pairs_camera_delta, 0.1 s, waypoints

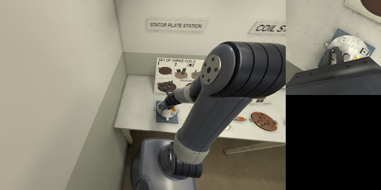R 137 85 715, -24 35 91, 77 -50 40, 17. Base. Head 6 53. Camera 1531, 0 -61 -79

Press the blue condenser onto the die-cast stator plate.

position x=+0 y=+3 z=+2 grip=-16 | base forward=+0 left=+1 turn_left=+0.0 | head pan=-1.0 tilt=-0.2
